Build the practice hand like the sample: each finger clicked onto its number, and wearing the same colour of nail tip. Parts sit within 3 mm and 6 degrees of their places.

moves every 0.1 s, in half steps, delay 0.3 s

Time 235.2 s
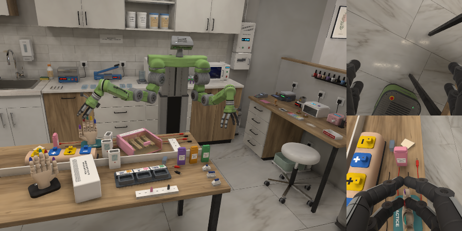C522 R357652605440578481470501596000t519493646i518507646m482508646r482492646e434634676 L614674645508596474423490437126t518574647i518426647m482426647r482574647e581652722

R502496504
hold
hold
Ri500496498
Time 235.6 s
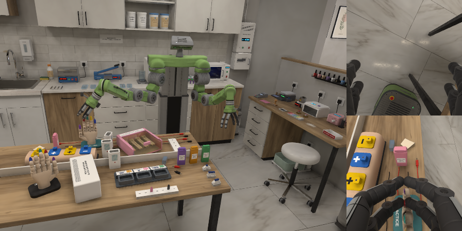C522 R357652605440578481470501595000t519493646i518507646m482508646r482492646e434634676 L614674645508596474423490437126t518574647i518426647m482426647r482574647e581652722

hold
R502500504
R502504504
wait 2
Rt500499499i500500499m500498499r500502499
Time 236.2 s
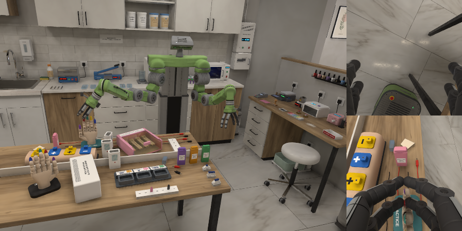C522 R357652605440578481470501596000t519493646i518506646m482508646r482492646e434634676 L614674645508596474423490437126t518574647i518426647m482426647r482574647e581652722

Rt500494500i500505500m500504500r500497500
Rt500492500i500509501m500507500r500493500
Rt500493501m500507500r500493500
hold
